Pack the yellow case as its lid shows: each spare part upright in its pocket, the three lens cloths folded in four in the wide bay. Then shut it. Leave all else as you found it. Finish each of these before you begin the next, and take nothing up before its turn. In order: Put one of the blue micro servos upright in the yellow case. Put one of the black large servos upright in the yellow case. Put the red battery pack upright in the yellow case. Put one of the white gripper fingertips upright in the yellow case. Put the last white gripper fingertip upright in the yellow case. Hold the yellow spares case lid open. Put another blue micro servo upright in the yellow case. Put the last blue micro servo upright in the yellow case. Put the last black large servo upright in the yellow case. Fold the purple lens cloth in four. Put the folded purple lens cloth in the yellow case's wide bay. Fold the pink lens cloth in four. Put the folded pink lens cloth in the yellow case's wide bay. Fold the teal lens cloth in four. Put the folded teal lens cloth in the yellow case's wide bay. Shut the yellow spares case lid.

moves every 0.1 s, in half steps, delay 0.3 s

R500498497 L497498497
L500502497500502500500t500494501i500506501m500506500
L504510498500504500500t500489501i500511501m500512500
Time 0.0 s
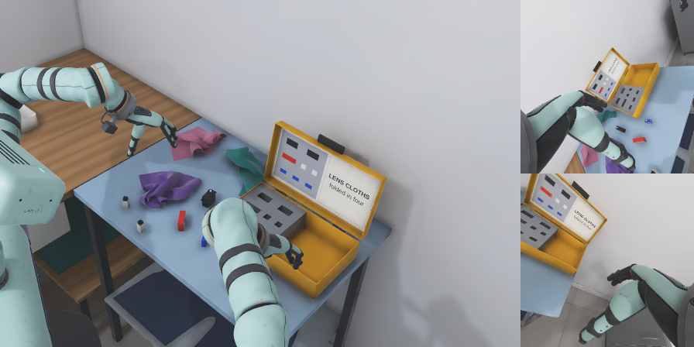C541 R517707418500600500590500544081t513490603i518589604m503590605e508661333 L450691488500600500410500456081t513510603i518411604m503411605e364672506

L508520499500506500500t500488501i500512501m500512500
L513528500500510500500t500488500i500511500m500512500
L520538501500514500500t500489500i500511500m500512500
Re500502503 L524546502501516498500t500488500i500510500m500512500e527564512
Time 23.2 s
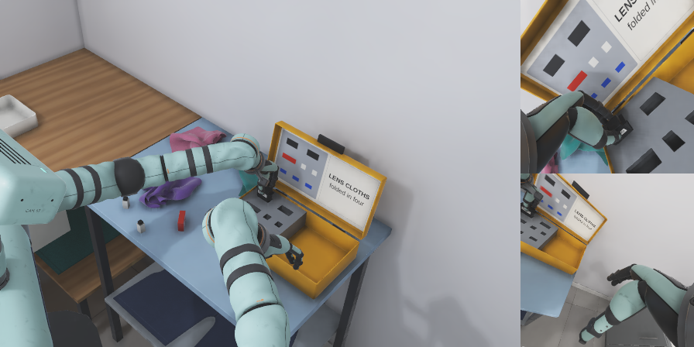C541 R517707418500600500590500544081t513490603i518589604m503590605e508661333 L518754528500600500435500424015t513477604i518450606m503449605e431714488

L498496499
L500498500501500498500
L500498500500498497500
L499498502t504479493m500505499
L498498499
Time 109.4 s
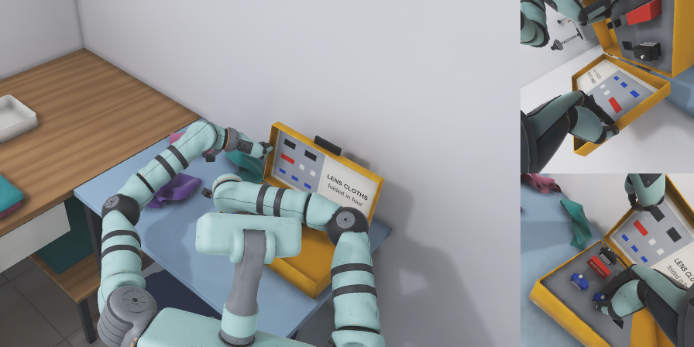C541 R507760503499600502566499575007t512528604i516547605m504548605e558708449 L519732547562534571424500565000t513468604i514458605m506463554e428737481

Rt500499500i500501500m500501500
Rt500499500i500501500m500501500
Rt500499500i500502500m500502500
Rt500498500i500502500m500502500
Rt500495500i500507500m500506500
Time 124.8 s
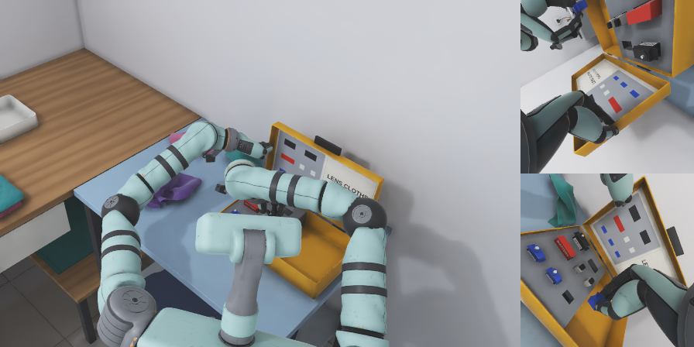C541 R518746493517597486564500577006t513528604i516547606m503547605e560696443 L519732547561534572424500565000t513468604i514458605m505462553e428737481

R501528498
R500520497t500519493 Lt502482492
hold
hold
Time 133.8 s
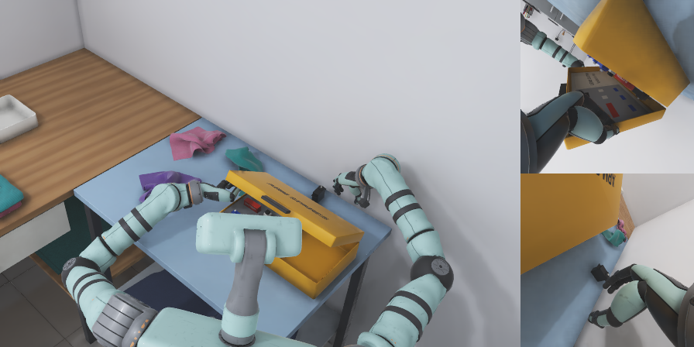C541 R570758533518596522423500563044t512511605i518568606m504568606e599731441 L500744525564484575424500565000t514468604i514459605m505462553e403773461

R458506525
R468504517
R477502509
R486500501
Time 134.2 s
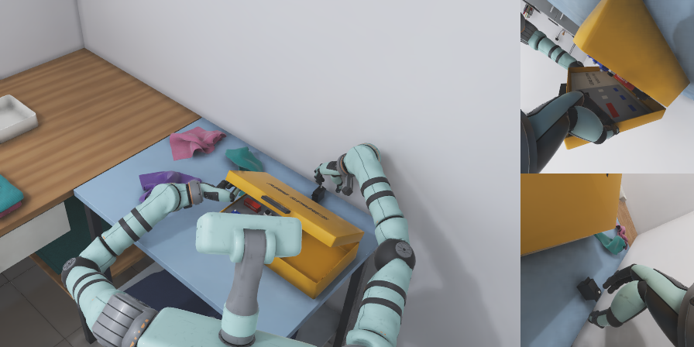C541 R561760542517596522420500560044t512511605i518568606m504568606e583730449 L500744525564484575424500565000t514468604i514459605m505462553e403773461

hold
hold
hold
hold
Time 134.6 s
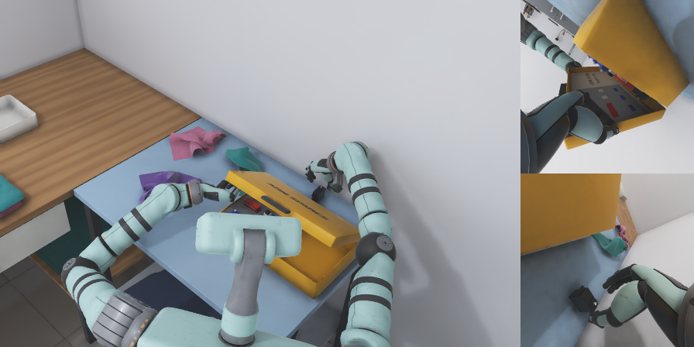C541 R557761545517596523420500560044t512511605i518568606m504568606e577730451 L500744525564484575424500565000t514468604i514459605m505462553e403773461

R499500492
R499506492
R500514490
R500520490
R500520490
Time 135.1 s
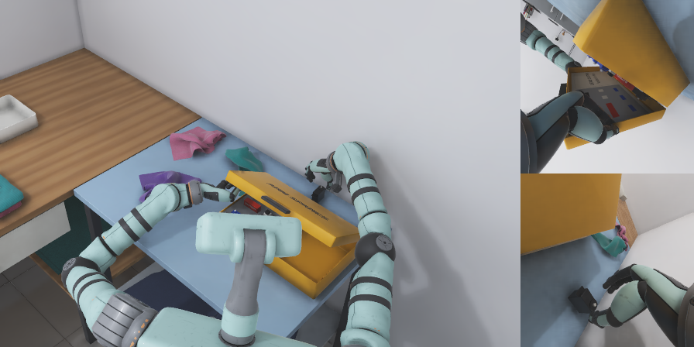C541 R557762545517596523420500560044t512511605i518568606m504568606e577731451 L500744525564484575424500565000t514468604i514459605m505462553e403773461

R499518492503500500500
R499514492
R501510493
R501504493 Lt500482493
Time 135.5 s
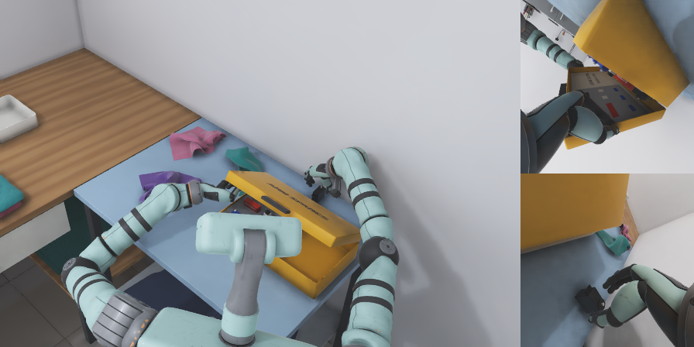C541 R557767544518596524420500560044t512511605i518568606m504568606e581734450 L500744525564484575424500565000t514468604i514459605m505462553e403773461

hold
hold
hold
hold
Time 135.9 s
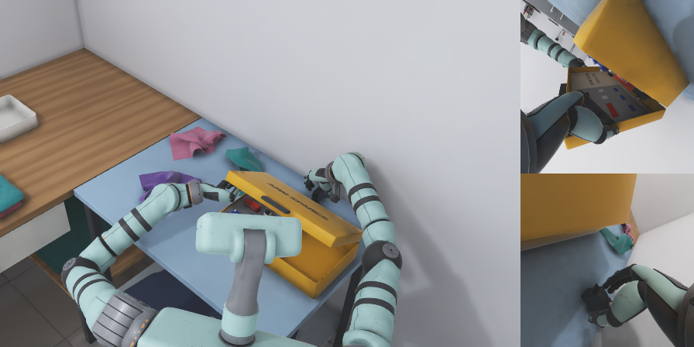C541 R557769544518595524420500560044t512511605i518568606m504568606e582735450 L500744525564484575424500565000t514468604i514459605m505462553e403773461

R498496490
hold
hold
hold
Rt500506500i500495500m500494500
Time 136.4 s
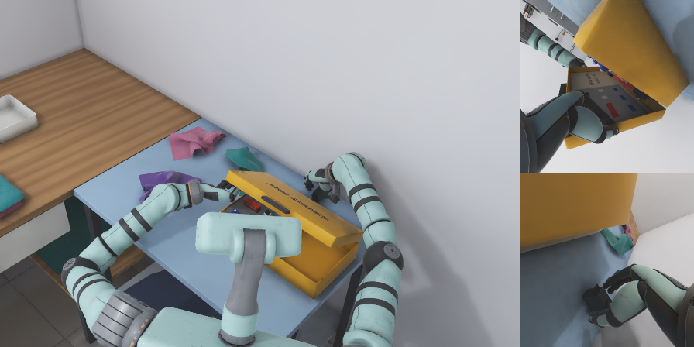C541 R557769544518595524420500560044t512511605i518568606m504568606e583736449 L500744525564484575424500565000t514468604i514459605m505462553e403773461

R499494494
Ri500495500m500494500
R499496494t500505500i500493500m500494500
Rt500505500i500493500m500494500
Ri500493500m500494500
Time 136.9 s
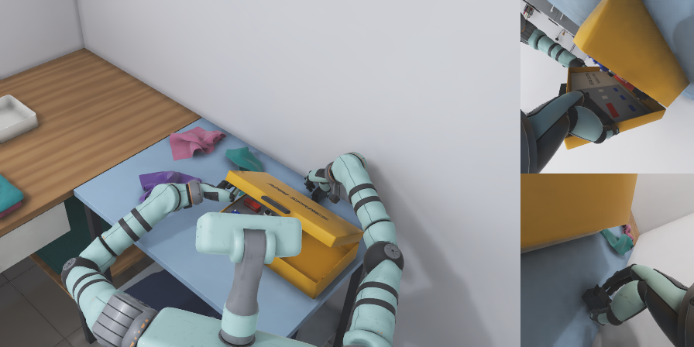C541 R557769544518595524420500560034t512516605i517563606m504562606e583735449 L500744525564484575424500565000t514468604i514459605m505462553e403773461

Rt500505500i500493500m500494500
Rt500505500i500493500m500494500
Rt500505500i500493500m500494500
Rt500502499i500497499m500498499
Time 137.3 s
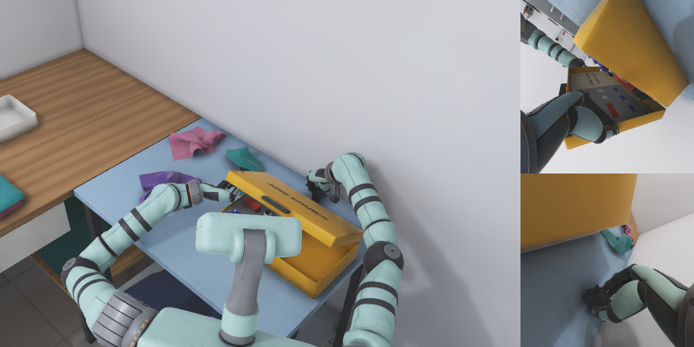C541 R557769544518595524420500560019t513522605i517553606m504554606e583735450 L500744525564484575424500565000t514468604i514459605m505462553e403773461

Rt501510497i500493497m500497498
Rt502518494i500489495m500496497
Rt502523492i499486494m500494497
hold
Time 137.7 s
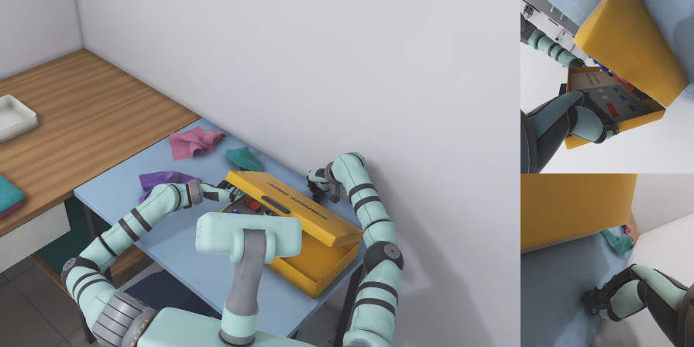C541 R557769544518595524420500560016t513523605i518551606m504552605e583735450 L500744525564484575424500565000t513468604i514459605m505462553e403773461

Rt502521493m500493497
hold
hold
R499486494
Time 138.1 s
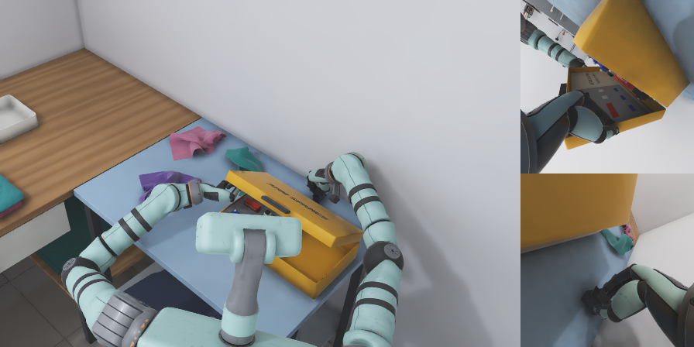C541 R557769544518595524420500560015t512524604i517551605m503552605e583735450 L500744525564484575424500565000t513468604i514459605m505462553e403773461

R499476494
R501466493e486478504
R502458491e490474502
R510456482500504500500
